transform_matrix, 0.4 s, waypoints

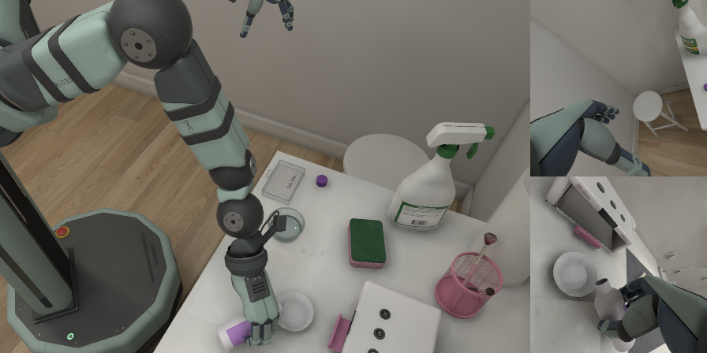R 365 -526 793, -20 -1 -98, 13 -99 -2, 35, tips 14 15 104, 17 62 105, 4 63 105, -11 61 102. L 561 -39 1016, 0 0 -100, -100 0 0, 81, tips 13 10 103, 18 -89 104, 3 -89 105, -11 -90 102. Camera 274 -786 1497, 23 60 -77, 94 -34 2
right matrix: 0.971 0.132 -0.200 0.365 0.132 -0.991 -0.010 -0.526 -0.200 -0.017 -0.980 0.793; gripper: 0.035; thumb: 0.014 0.015 0.104; index: 0.017 0.062 0.105; middle: 0.004 0.063 0.105; ring: -0.011 0.061 0.102
left matrix: 0.000 -1.000 -0.002 0.561 -1.000 0.000 0.003 -0.039 -0.003 0.002 -1.000 1.016; gripper: 0.081; thumb: 0.013 0.010 0.103; index: 0.018 -0.089 0.104; middle: 0.003 -0.089 0.105; ring: -0.011 -0.090 0.102

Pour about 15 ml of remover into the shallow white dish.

right matrix: 0.947 0.129 -0.294 0.363 0.129 -0.991 -0.021 -0.526 -0.294 -0.018 -0.955 0.782; gripper: 0.020; thumb: 0.015 0.038 0.098; index: 0.017 0.049 0.102; middle: 0.003 0.056 0.103; ring: -0.010 0.058 0.101
left matrix: 0.000 -1.000 -0.001 0.561 -1.000 0.000 0.002 -0.039 -0.002 0.001 -1.000 1.016
